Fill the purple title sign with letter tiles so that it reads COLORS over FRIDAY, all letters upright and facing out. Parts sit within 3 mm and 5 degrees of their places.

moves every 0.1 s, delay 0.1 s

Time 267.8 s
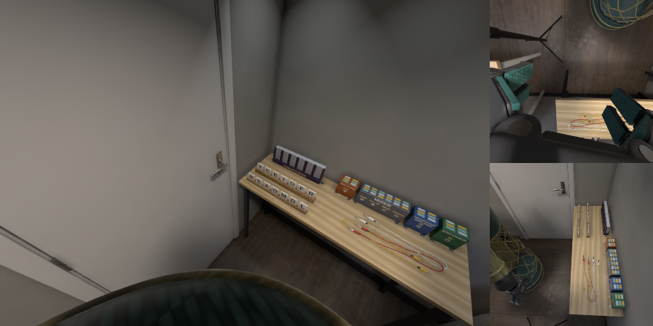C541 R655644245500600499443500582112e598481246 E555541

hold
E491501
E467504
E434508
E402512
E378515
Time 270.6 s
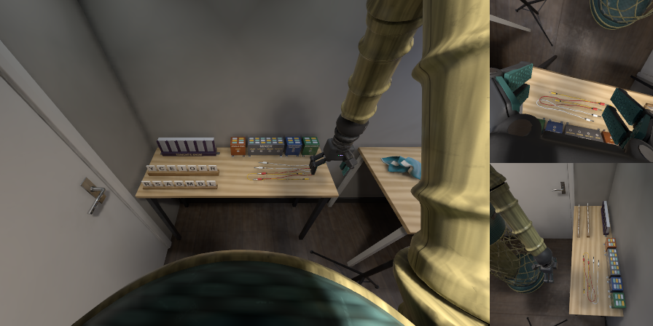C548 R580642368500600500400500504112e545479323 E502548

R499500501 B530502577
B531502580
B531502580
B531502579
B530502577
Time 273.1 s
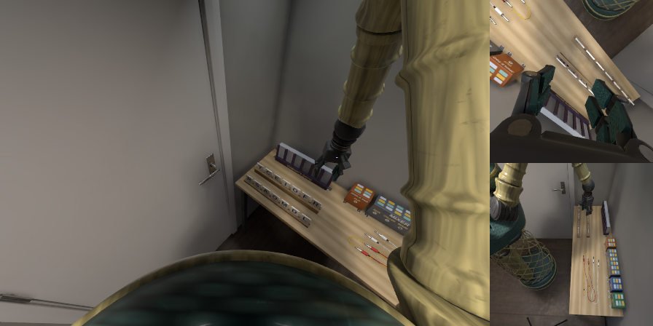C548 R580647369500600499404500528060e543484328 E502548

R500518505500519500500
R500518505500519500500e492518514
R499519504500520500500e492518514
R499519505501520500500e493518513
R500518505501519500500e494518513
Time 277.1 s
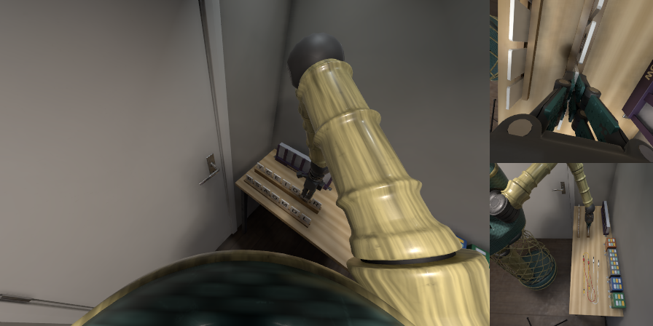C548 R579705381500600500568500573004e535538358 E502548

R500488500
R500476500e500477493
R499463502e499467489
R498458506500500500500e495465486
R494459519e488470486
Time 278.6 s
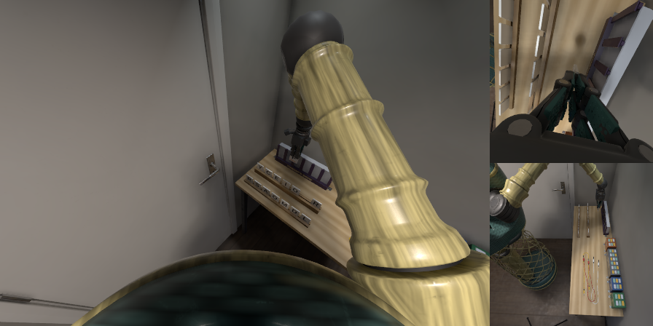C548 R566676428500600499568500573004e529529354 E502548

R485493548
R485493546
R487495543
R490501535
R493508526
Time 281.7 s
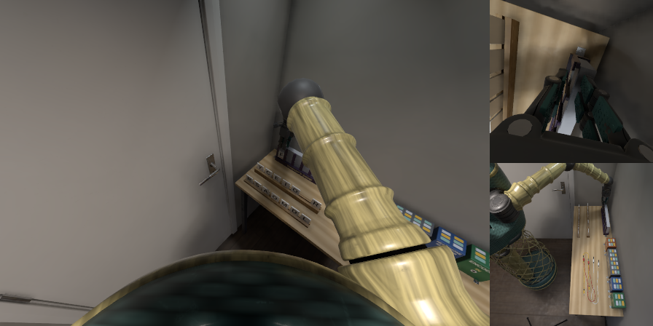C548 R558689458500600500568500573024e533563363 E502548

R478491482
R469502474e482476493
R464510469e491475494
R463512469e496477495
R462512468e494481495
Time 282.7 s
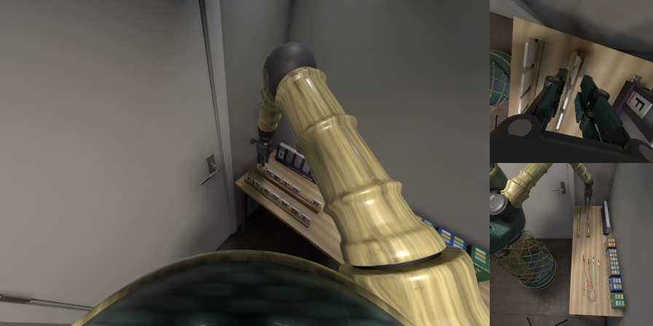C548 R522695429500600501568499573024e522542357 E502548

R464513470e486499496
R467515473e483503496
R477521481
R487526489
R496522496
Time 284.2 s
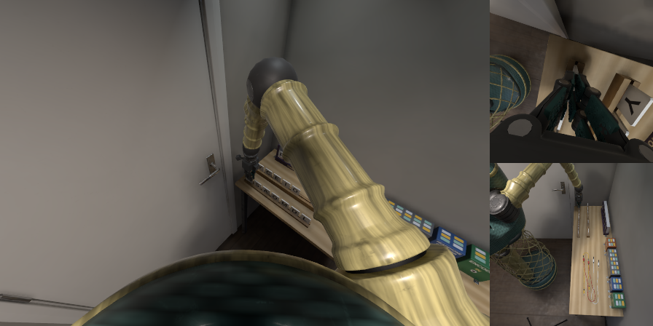C548 R505710415500600500568500574004e513548356 E502548

R500487500
R500474500
R500460500
R502454501
R512452506
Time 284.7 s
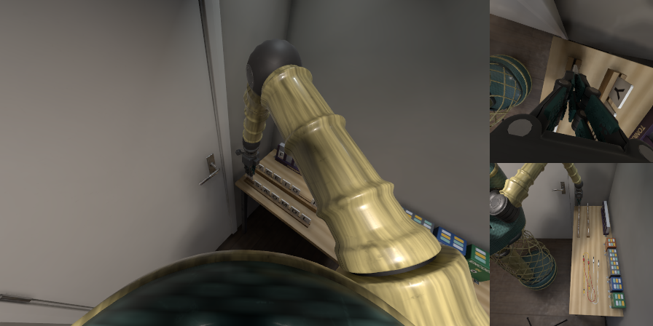C548 R505697415500600501568499573004e512539354 E502548

R524457512e521469495
R536467519e530479501
R544479524e532492506
R547487526e535499508
R548491525
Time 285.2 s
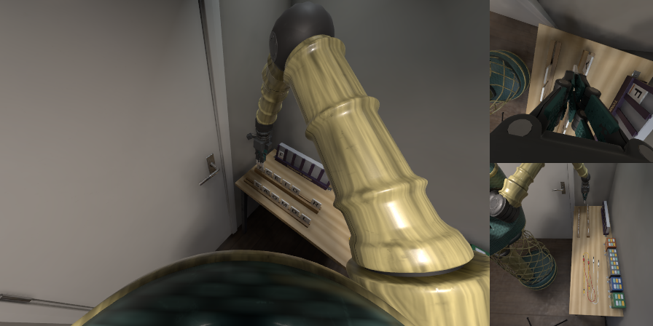C548 R522680424500600500568500573004e523526352 E502548

R548491526
R548492525
R549492525
R548492525
R546492525
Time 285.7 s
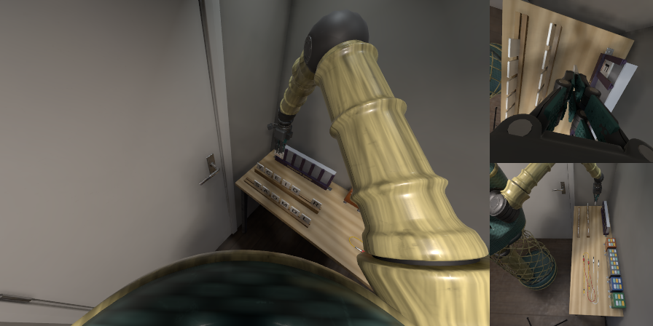C548 R546675436500600500568500574004e542529356 E502548

R543493523
R536499519
R527505515e520516505
R515511508
R506511503
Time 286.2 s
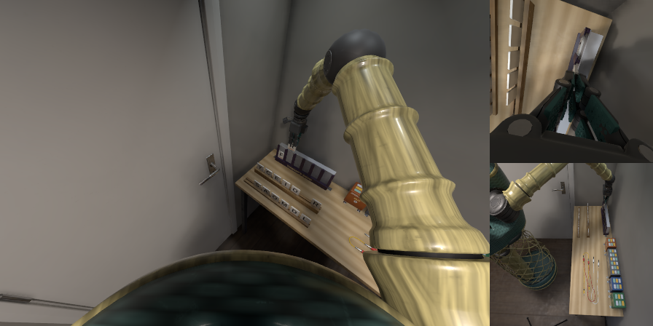C548 R568675448500600500568500573004e555537359 E502548

R501507500
hold
hold
hold
R498502500
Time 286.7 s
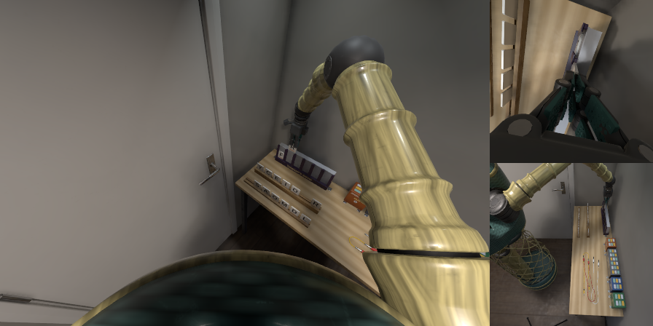C548 R569677449500600500568500573004e557540360 E502548

R497505500
R498509499
R500512499
R500518499
R500522500
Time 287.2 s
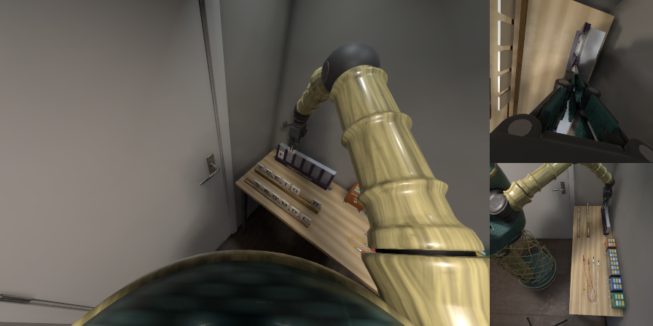C548 R568682448500600500568500574004e557542360 E502548

R500519500
R500513500
hold
R499501499
hold
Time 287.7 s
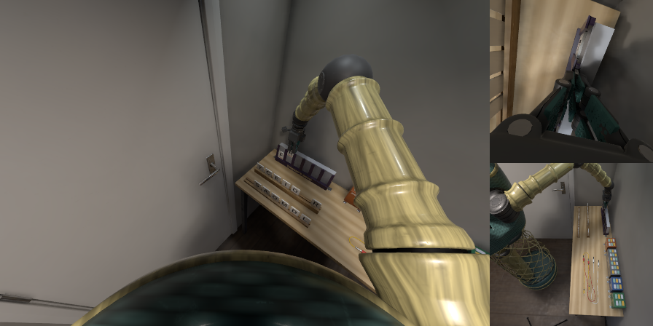C548 R568689448500600500568500574004e557549362 E502548

hold
R500500500500500500518
hold
hold
hold
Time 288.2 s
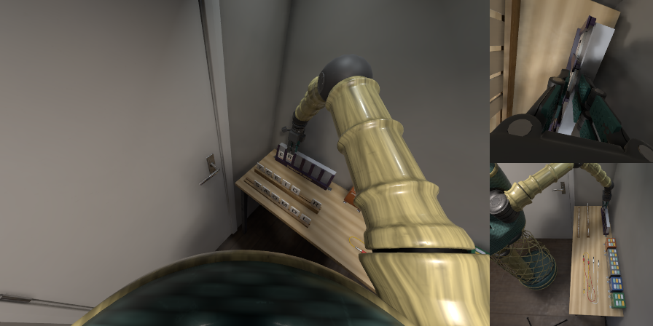C548 R568689448500600500568500574024e557549362 E502548

R499498499
R498491493
R496485485
R492490472
R489502460
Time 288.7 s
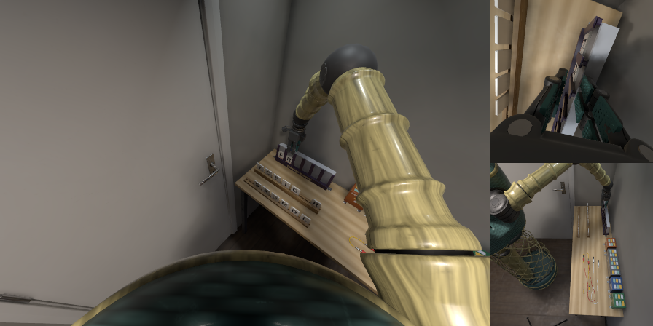C548 R567686445500600500568500574024e556544360 E502548

R488511453e495477493
R488513451e496480494
R488513450e495483494
R487513451e494486495
R487514453e494491497
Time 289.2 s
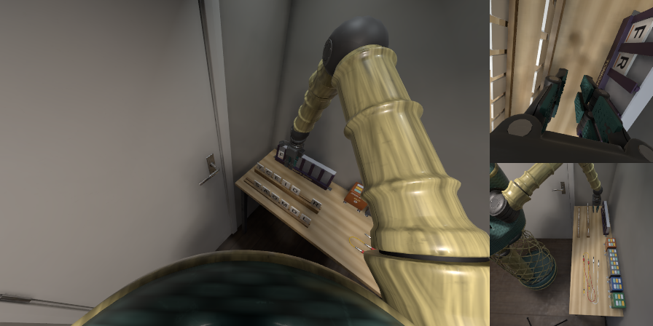C548 R560691418500600501568499574024e553531357 E502548

R489516457e495496499
R493522470e497508503
R497526484e500517506
R499523494e501518506
R499515498e501513504
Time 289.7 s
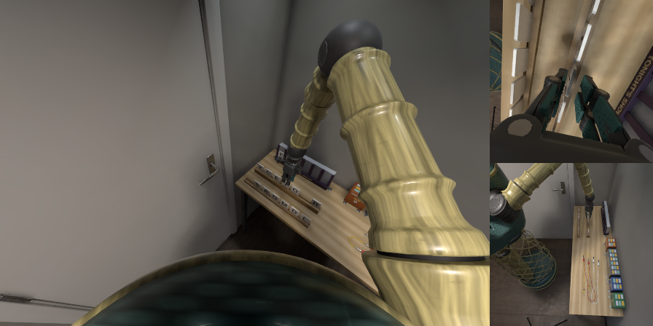C548 R556703402500600500568500574024e551532358 E502548

R499507500e500507502
Re500503501
R500499500
hold
R500500500500500500476
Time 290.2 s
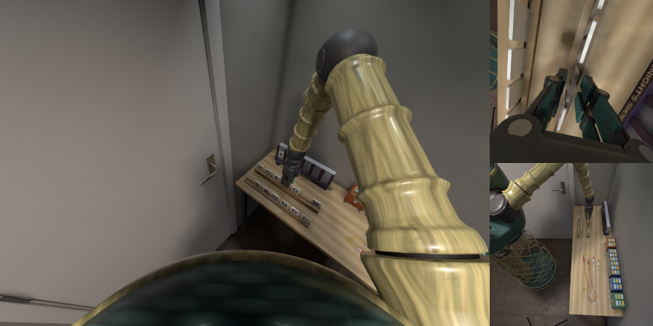C548 R556706402500600500568500574024e551536359 E502548

hold
hold
hold
hold
hold
R500497500
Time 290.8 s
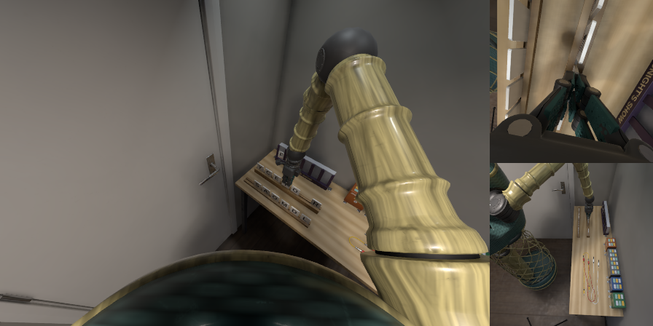C548 R556706402500600500568500574004e551536359 E502548

R500488500
R500477500
R500466501
R502459504
R509460514e505473489
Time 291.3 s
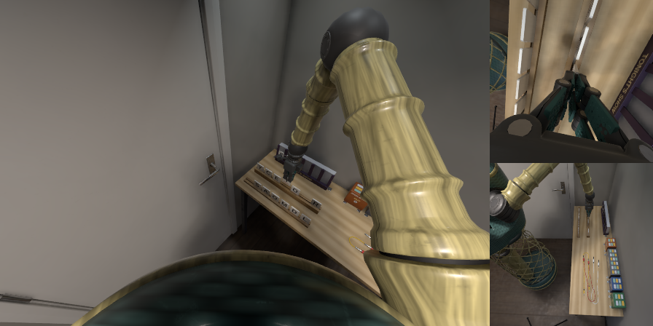C548 R556697402500600501568499574004e550528356 E502548

R515464523e510480491
R520472531e513491496
R523479536e514501500
R524485539e514508503
R525488539e514512505
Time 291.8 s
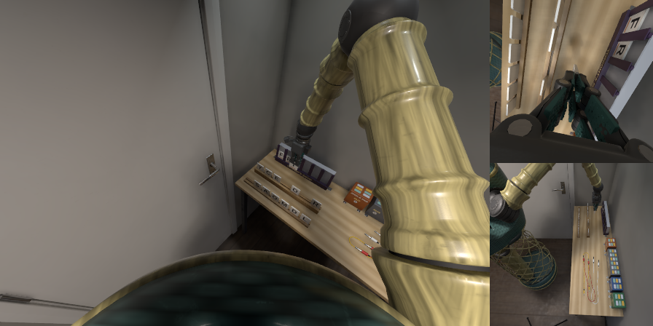C548 R566678417500600500568500574004e555519352 E502548

R524488538e514514506
R523490535e513515505
R519497529e511518506
R514504523e508519507
R507510513e504516506
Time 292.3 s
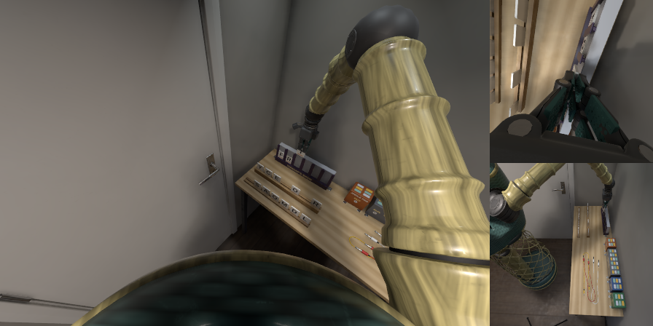C548 R577674435500600500568500574004e563527355 E502548

R502510505e502511504
R500507500e501506502
Re500501500
hold
hold
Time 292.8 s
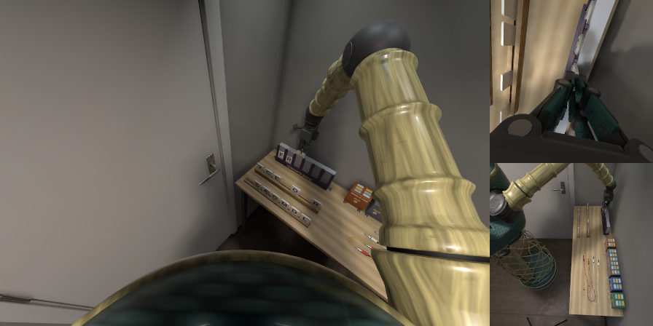C548 R579678438500600500568500574004e564533357 E502548

R499502500
R499504500
R499508499
R500512499
R500517500
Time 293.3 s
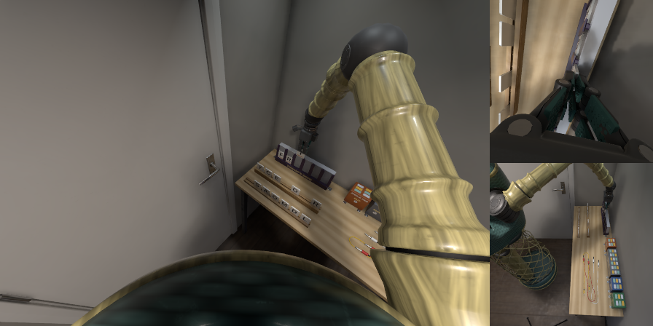C548 R579680438500600500568500574004e564534358 E502548

R500520500
R500517500
R500512499
R500505500
hold
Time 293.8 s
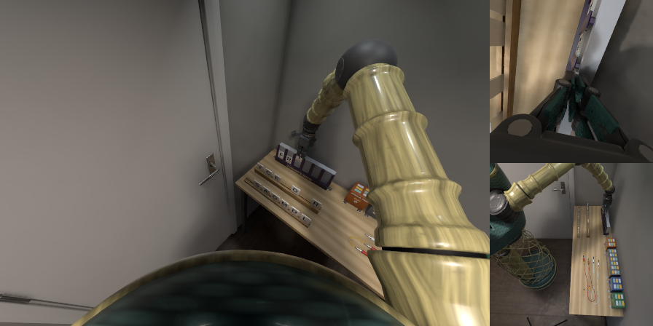C548 R579688438500600500568500574004e564541359 E502548

hold
R499500499500500500518
hold
hold
hold
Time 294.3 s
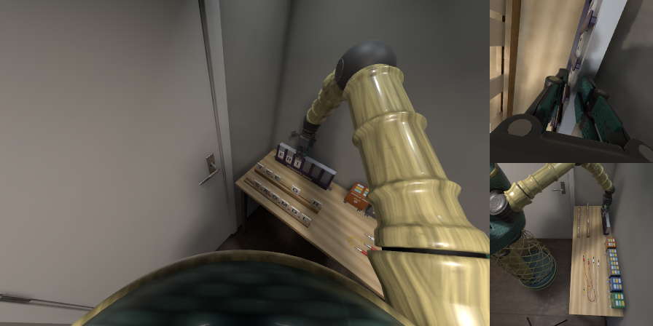C548 R579689438500600500568500574024e564541360 E502548

R500498499
R499491495
R497485487
R493490473
R491500461e498477493
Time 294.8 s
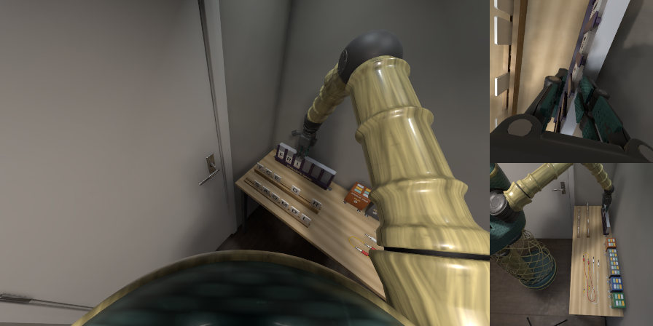C548 R579686435500600500568500574024e564537358 E502548

R489508455e498480493
R489511453e498483494
R490512452e497486495
R490510453e497488496
R489511451499501500500e498490496
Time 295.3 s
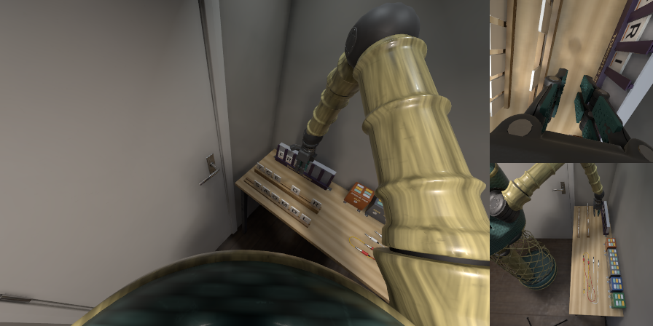C548 R573689412500600501568499574024e562526355 E502548

R489511452e498492497
R489511453e498495498
R489511452e498496498
R489511451e499499499
R489511453e499502501
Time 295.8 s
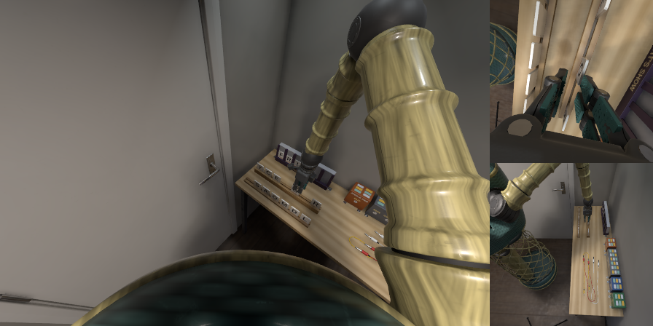C548 R567695386500600501568500573024e561522353 E502548

R490513456e499504502
R491516460e500510504
R494521471e502516507
R497524484e501522509
R499521494500500500500e499520508
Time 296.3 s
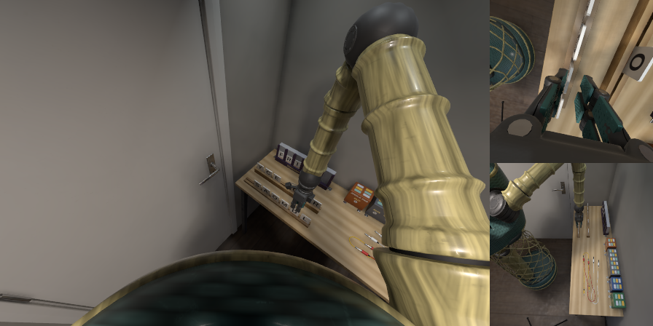C548 R562705363500600500568500573024e562526355 E502548

R499518498e500517506
R499510499e500510503
Re501500500
hold
hold
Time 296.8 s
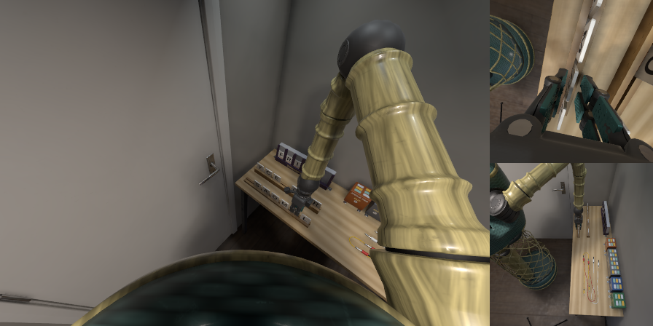C548 R562710362500600500568500573024e562533357 E502548

hold
R500500500500500500476
hold
hold
hold
R499498500
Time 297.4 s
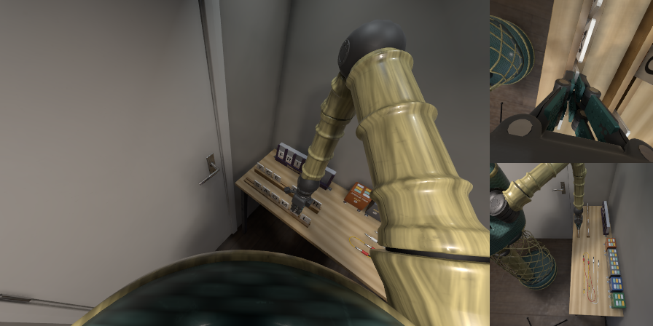C548 R562710362500600500568500573004e562533357 E502548

R499487500
R500474500
R500461500
R501453502
R505453513
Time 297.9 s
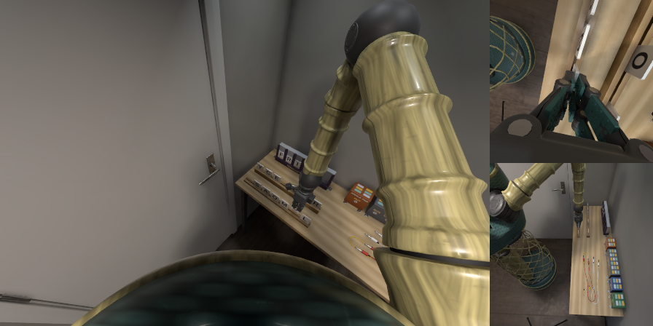C548 R562700362500600501568499573004e561523353 E502548

R510457525
R515468536
R519479544
R521487549
R521491551
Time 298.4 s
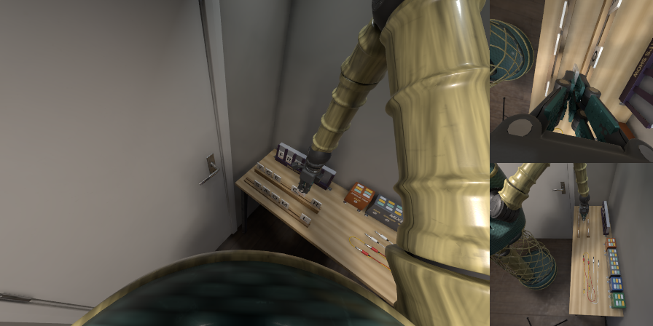C548 R567681374500600500568500573004e563507346 E502548

R521492550
R521492549
R521491550
R521491549e511515507
R521492547
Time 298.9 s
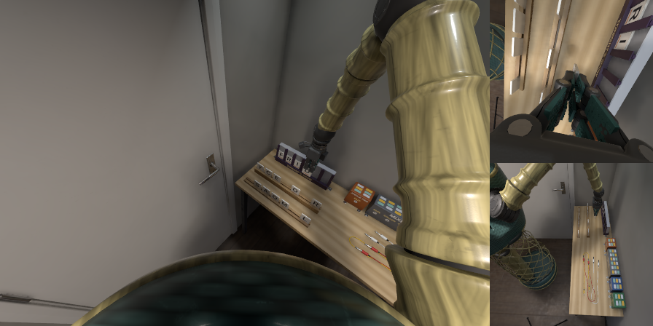C548 R579676402500600500568500573004e567513348 E502548

R520493545
R516500537
R511505529
R506510516
R502511506
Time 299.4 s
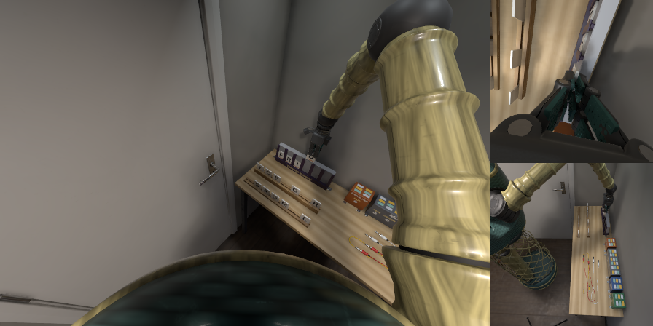C548 R590674426500600500568500573004e571524352 E502548

R500507500
R499502499
hold
hold
R500503500
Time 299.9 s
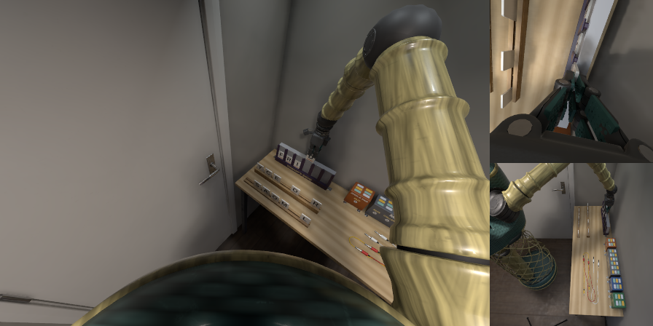C548 R591677428500600500568499573004e572527354 E502548

R499505500
R499509500
R499511500
R500516499
R500520499
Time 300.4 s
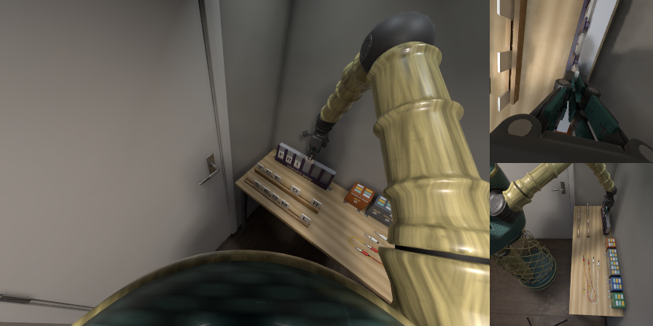C548 R590681428500600500568500573004e572530355 E502548

R500519499
R500513500e505511503
R500506500
hold
hold
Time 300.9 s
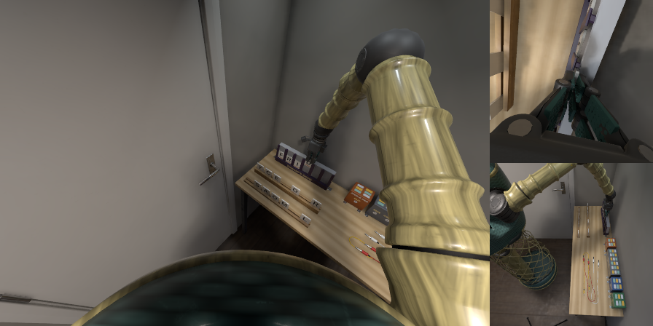C548 R590689428500600500568500573004e573536357 E502548

hold
hold
R499499500
hold
hold
hold
